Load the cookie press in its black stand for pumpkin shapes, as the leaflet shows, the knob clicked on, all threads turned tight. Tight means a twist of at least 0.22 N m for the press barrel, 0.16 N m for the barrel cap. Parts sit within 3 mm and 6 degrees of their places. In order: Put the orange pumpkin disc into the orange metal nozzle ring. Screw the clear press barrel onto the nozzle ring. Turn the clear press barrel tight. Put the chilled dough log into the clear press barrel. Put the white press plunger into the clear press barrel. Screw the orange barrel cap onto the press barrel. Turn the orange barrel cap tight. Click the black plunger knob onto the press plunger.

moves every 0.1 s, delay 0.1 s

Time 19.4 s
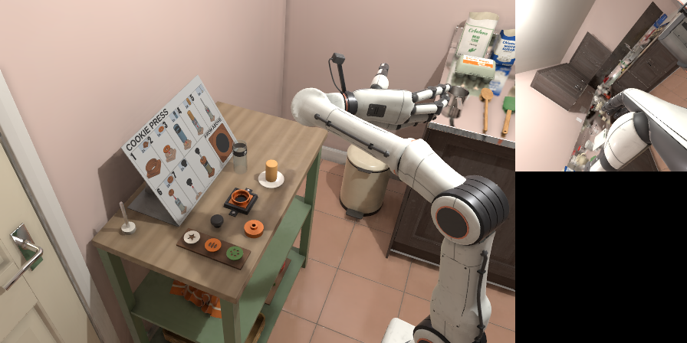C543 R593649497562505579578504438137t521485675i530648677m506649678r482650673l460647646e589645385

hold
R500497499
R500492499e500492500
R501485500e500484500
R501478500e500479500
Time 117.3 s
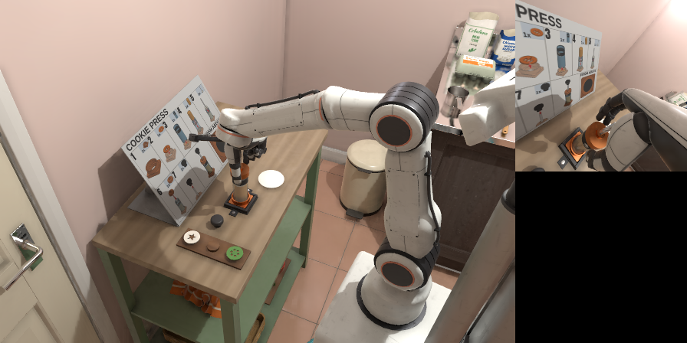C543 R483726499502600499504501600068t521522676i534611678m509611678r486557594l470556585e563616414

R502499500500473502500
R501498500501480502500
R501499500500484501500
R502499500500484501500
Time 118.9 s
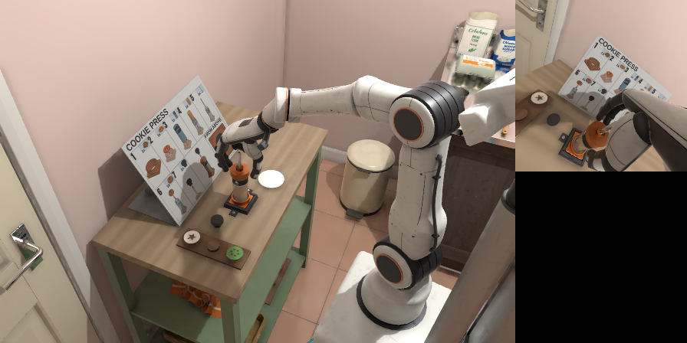C543 R483726499501600501411500545068t521522676i534611678m509611678r486557594l470556585e570616415

R501500500499473501500
R501500500499471501500
R500500500499465500500
R501500500499458499500
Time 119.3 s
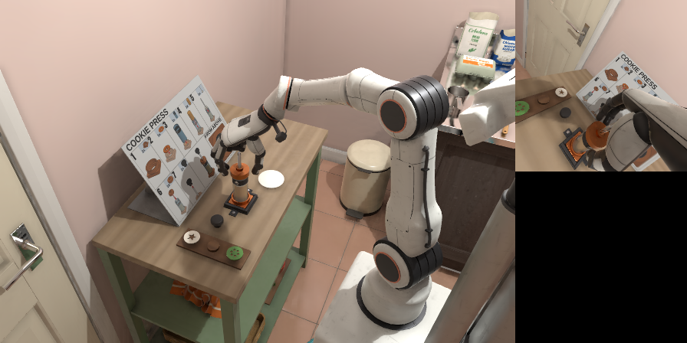C543 R483726499500600501400500508068t521522676i534611678m509611678r486557594l470556585e566618423

R501500501498454499500t500502500i500499500m500499500
R501500501498451499500t500507500i499496500m500497500r500500498l500500498
R500501500498452499500t500504500i500495500m500495500r499500500l501500500
R500501499498459498500t500504500i500491500m500491500r500500501
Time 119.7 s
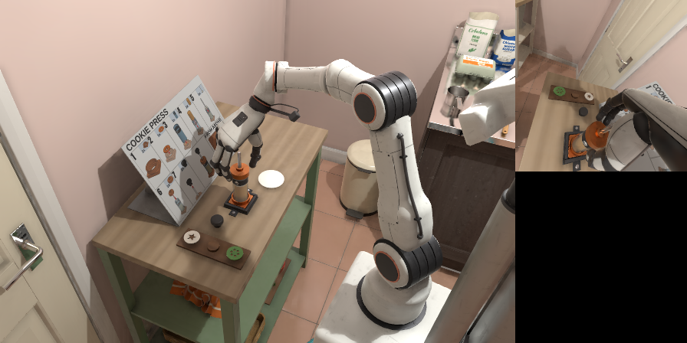C543 R483726499499600502421500438064t522525676i534609678m509610678r486557593l470556584e557625440

R500500499498470498500t500503500i500495500m500495500r500500501l500500501
R501500500499485498500i500495500m500495500
R501500500499496498500i500498500m500499500
R502500499t501516497i499491498m500492498r500501497l501500497
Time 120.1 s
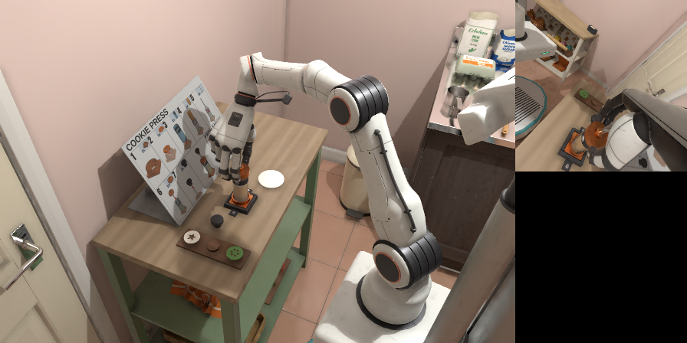C543 R482726499498600501457500410054t522528677i534603678m509602678r486557594l470556585e549633448

Rt502530493i498485497m500487496r500500496
Rt503535490i498481495m499484494r500500496l501501496
Rt503533492i498482496m499485495r500500496l501501496
R501499499500506500500t503532492i498481496m500484495r500500496
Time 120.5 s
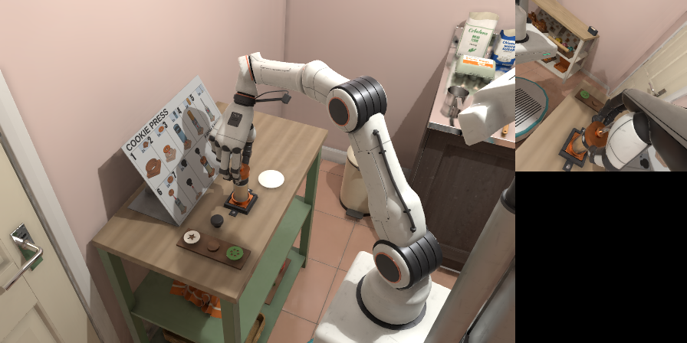C543 R483726499500600500457500410050t521530676i534602678m509601677r486557591l470556582e548634449

R501500499500520500500t502530492i498482496r500501496l500501497
R502500499501535500500t503528493i498484496m500486496r500501496l500501497
R502500499501545500500t503525494i498486497m499488497r500501496l500501497
R502500499501550501500t504524495i498487497m499489497r500501496l500501497
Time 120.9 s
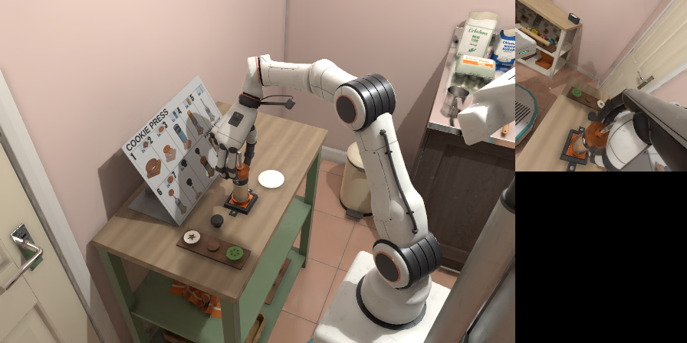C543 R482726499501600500433500425049t520530676i534601678m509600677r486558585l470558577e553629444

R502500499501549501500t504522496i498488498l500501497
R502500498501547501500m500490498r499501497
R502500498502541501500t504521496r499502498
R502500497502532501500i499489498m500491498l500501499
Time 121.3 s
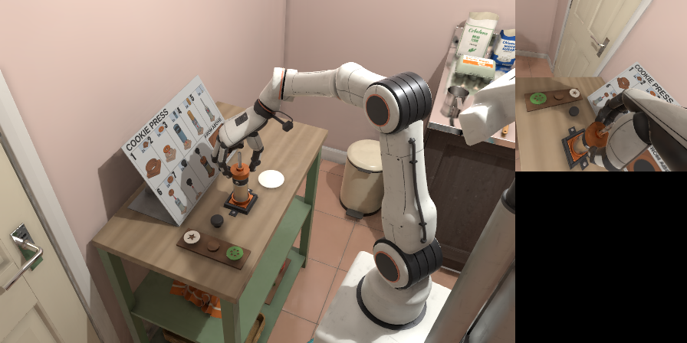C543 R483726499501600498401501489050t520530676i534601678m508600677r486559581l469559573e564619428

R502500497502527501500t503520496r500502499
R502500498502525500500t503519497i498490498
R501501498501525499500t503518497i498490498m500492498
R501501498501521499500t503517497
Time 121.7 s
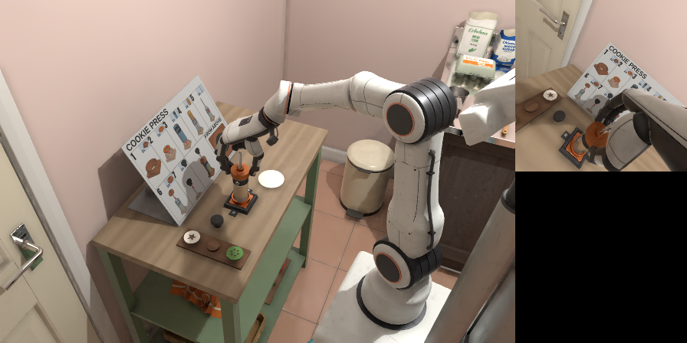C543 R483726499500600499406500533050t521530676i534601678m509600678r486561579l469560572e569616417

R501501498501517500500
R501501498501516500500
R501501498501515499500
R500500498501515499500
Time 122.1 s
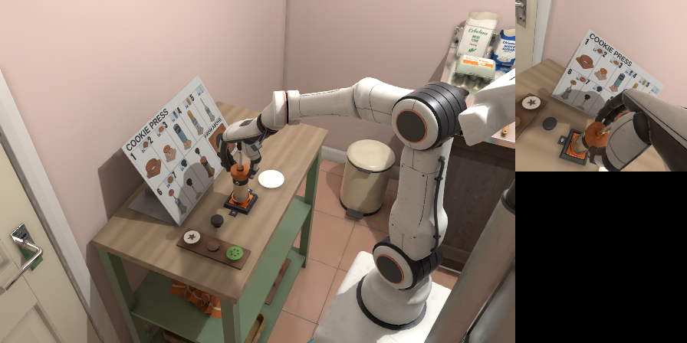C543 R483726499500600500417500556050t521530677i534601678m509600678r486561579l469560572e572615412

R501500498500516500500
R501501498500516500500
R500501499500516499500
R500500499500516499500
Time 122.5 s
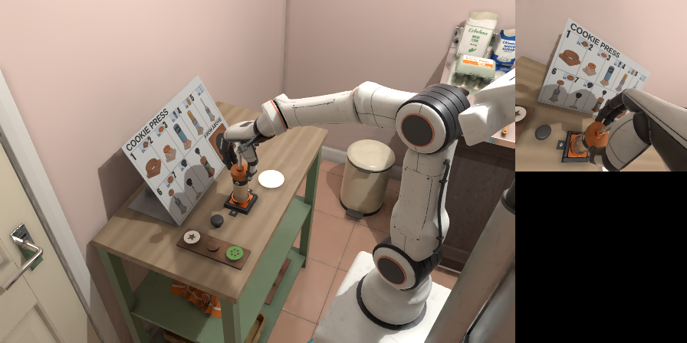C543 R483726499500600500435500576050t521530677i534601678m509600678r486561579l469560572e572615410

R500500499501517499500
R501500499501517499500
R500500499500517500500
R500500499500517500500
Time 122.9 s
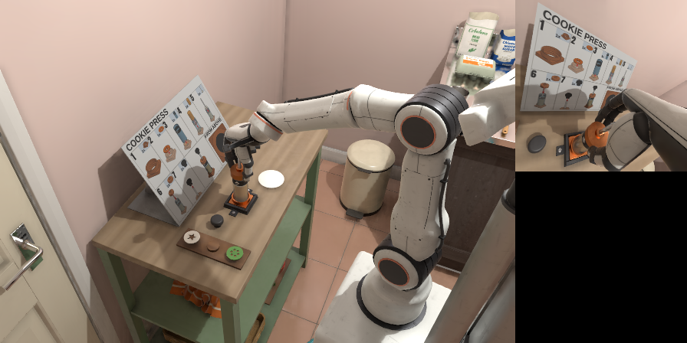C543 R483726499500600500455500590050t521529677i534601678m509600678r486561579l469560572e571615410

R500500499500519499500
R500500499500528499500
R500500499500538499500
R499500499500544499500
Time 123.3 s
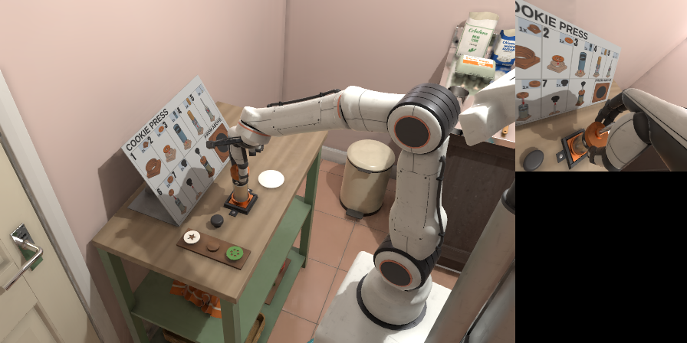C543 R483726499500600499486500599050t521529677i534601678m509600678r486561579l469560572e567615412

R499500499500546499500
R499500499500548499500
R499500500500551499500
R499500500499551499500
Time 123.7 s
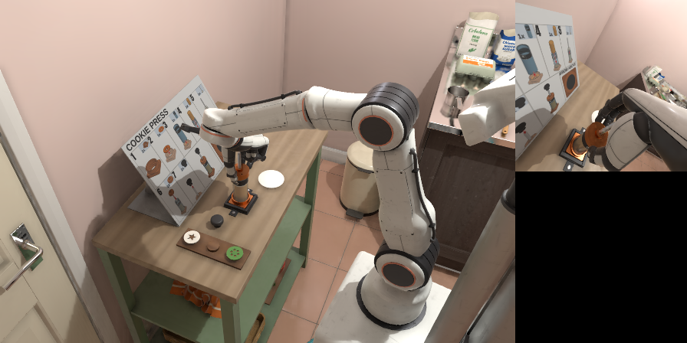C543 R483726498499600500545500589050t521529677i534601678m509600678r486561579l469560572e552620419

R499500500499553499500
R500500500499554499500
R500500500499555500500
R501500500499556501500
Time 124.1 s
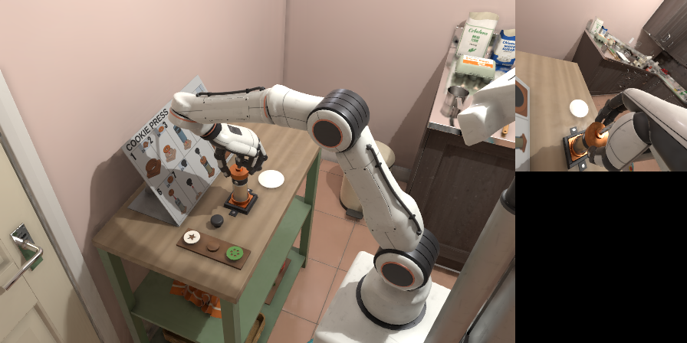C543 R482726499500600501598499521050t521529677i534601678m509600678r486561579l469560572e534632432

R501500501499557501500
R501500501499556501500
R501500501499552501500
R501500501499547501500
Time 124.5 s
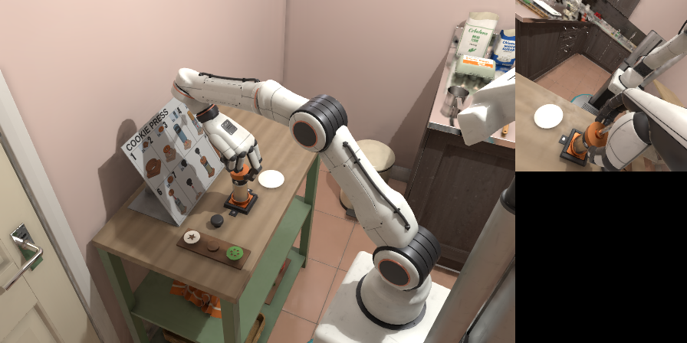C543 R482726499501600501580500440050t521529677i534601678m509600678r486561579l469560572e529644446

R501500501499543502500
R502500501499539502500
R502499500500532502500t502511498i499494499m500495499
R501499500500517502500t500503500i500499500m500499500
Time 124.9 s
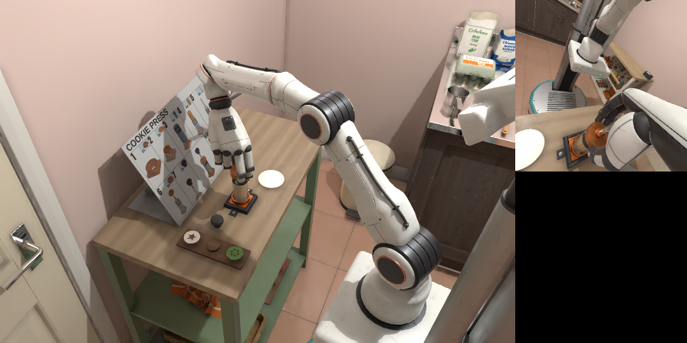C543 R482727499502600500527499404050t521530677i534601678m509600678r486561579l469560572e535645453

R501500500500506502500t500499500i500501500m500501500
Rt500499500i500501500m500501500
Rt500498500i500502500m500502500
Rt500497500i500502500m500502500
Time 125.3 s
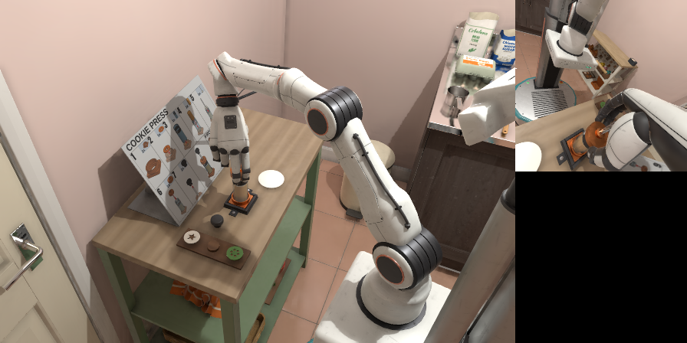C543 R482727499500600500511500401054t521528677i534603678m509602678r486561579l469560572e538643453

Rt500494500i500507500m500507500r500499502l500499502
Ri500508499m500509499r500495505l501497507
Ri500505500m500506500r500497508l501498505
Ri500501500m500502500r500499505l501498507
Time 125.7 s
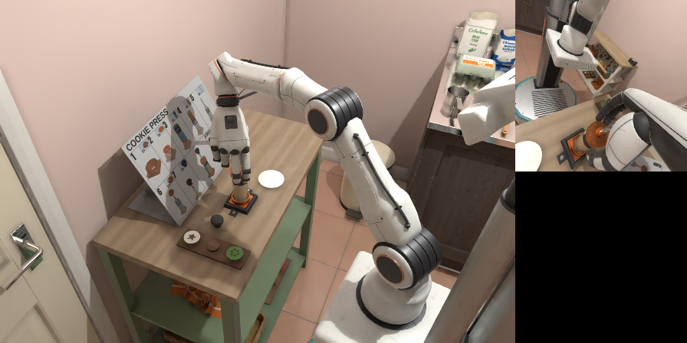C543 R482727499500600500511500401066t521523677i534610678m509610678r486559582l469558575e538643453

R501499499500499500500m500499500r500500503l501499506
R501499499500497500500r500500503l501498504
R501499499500487500500r500500503l500500502
R501499499500472500500r500500503l500500502
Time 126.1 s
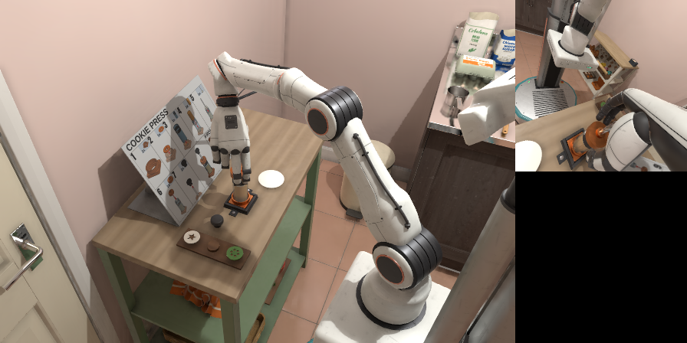C543 R482727499500600500513500401068t521522677i534611678m509611678r486557589l470556583e538643453

R499499499501463499500r500500503
R499500498501459499500r500500503
R500500498500455499500l501500500
R501500498501450498500
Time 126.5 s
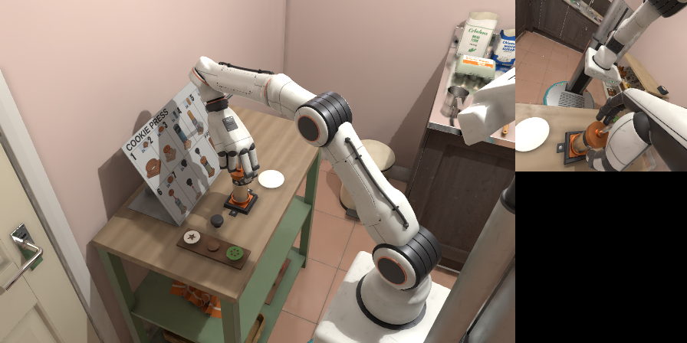C543 R482727499499600500553501415068t521522677i534611678m509611678r486557592l469556585e531645450

R500499498501445498500
R501499498501444498500
R501498499501443499500
R501498499501445499500
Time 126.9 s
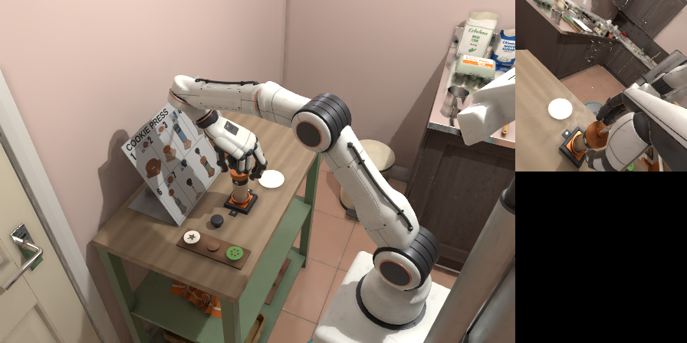C543 R482727499499600499599500487068t521522677i534611678m509611678r486557593l470556585e530638438

R501498499501445499500
R501498499501447500500
R501498499501448500500
R501498499502450501500
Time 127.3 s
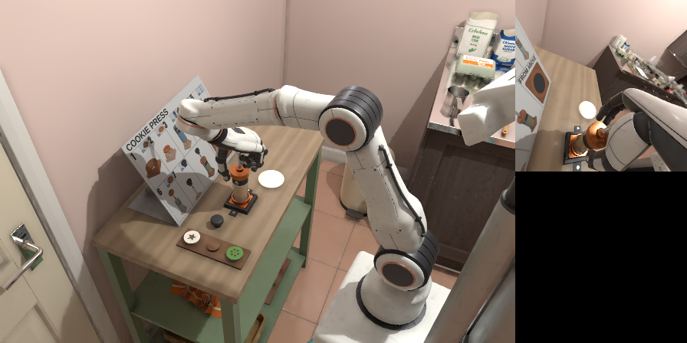C543 R482727499501600498576501565068t521522677i534611678m509611678r486557593l470556585e543625424

R501498499501450501500
R502498498501452501500
R502498499501455501500
R502498499501458502500
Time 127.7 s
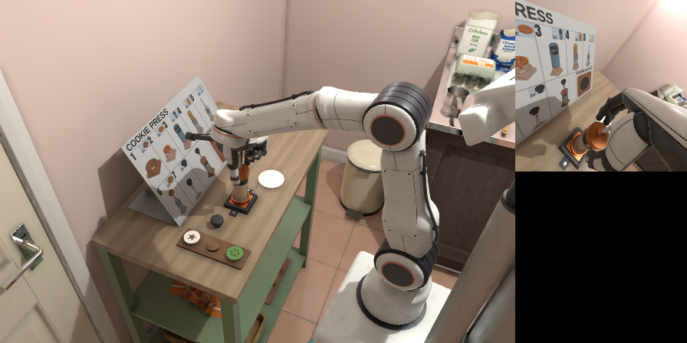C543 R483727499502600499512501599068t521522677i534611678m509611678r486557593l470556585e561617415

R502498500501468502500
R502498500500477502500
R501499500500483501500
R501499500500485501500
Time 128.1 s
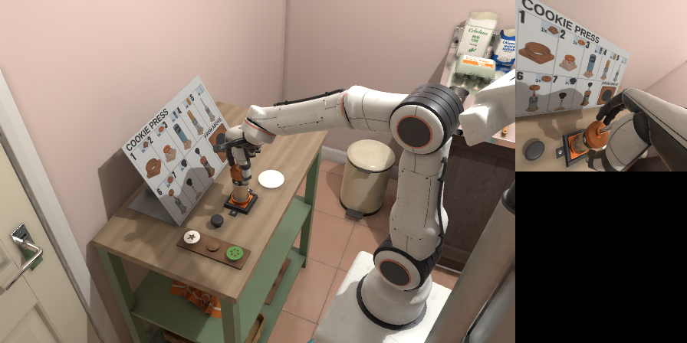C543 R483727498501600500462501593068t521522677i534611678m509611678r486557593l470556585e570615411

R501499500500485501500
R501499500500484501500
R501499500500484501500
R501499500500485501500
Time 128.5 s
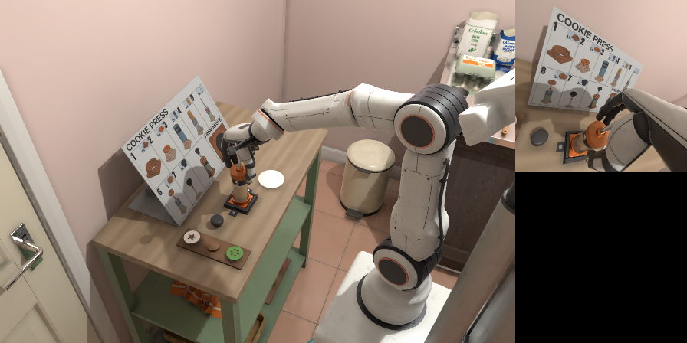C543 R483727498501600500444501583068t521522677i534611678m509611678r486557593l470556585e572615410

R501499500499485501500
R500499500499485501500
R500499501500485501500
R501500500500485501500
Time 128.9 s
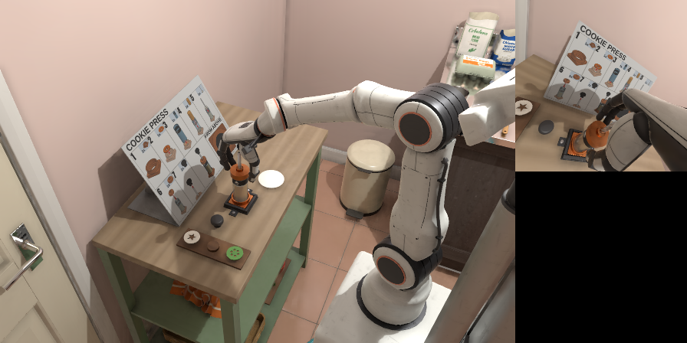C543 R483727498501600500424501565068t521522677i534611678m509611678r486557593l470556585e572615411

R501500500499485501500
R501499500499485501500
R500499500499483501500
R500499500499478500500
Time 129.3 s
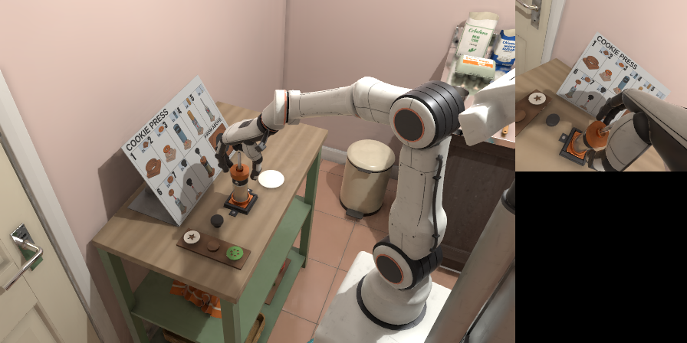C543 R483727499501600501412500548068t521522677i534611678m509611678r486557593l470556585e571615414

R500499500499474500500
R501500500499472500500
R501500500499469500500
R501500500499461500500
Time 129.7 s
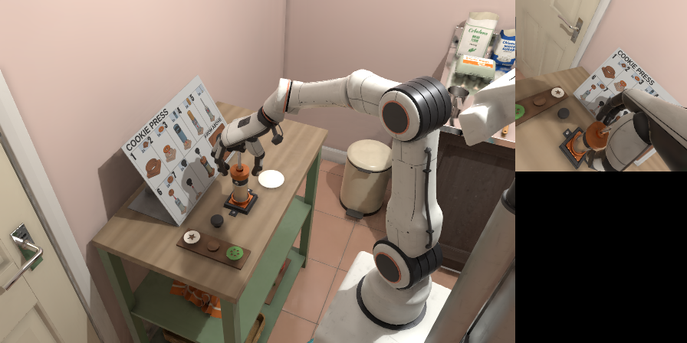C543 R483727499501600501401501515068t521522677i534611678m509611678r486557593l470556585e567617422

R501500501499455500500t500502500i500498500m500499500
R500500501498452499500t500504500m500498500l500500499
R500500500498451499500t500502500i500498500l500499500
R501501500498456498500t500506500i500494500m500494500
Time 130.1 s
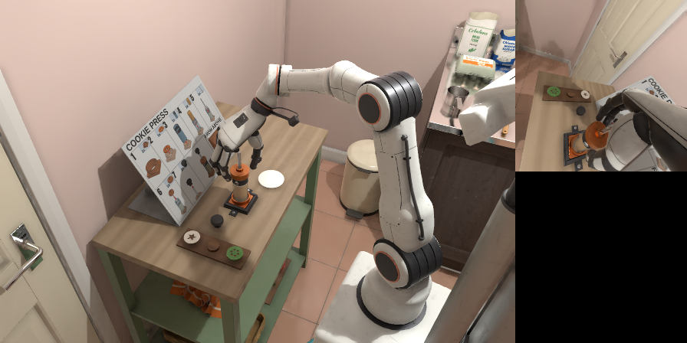C543 R483727499499600502411500455067t521523677i534610678m509610678r486557593l470556585e558624437

R501501500498463498500t500504500m500490500
R501500499498476498500t500504500i500494500m500495500
R501500499t500504500i500499500m501500500l500501500
Rm500502500
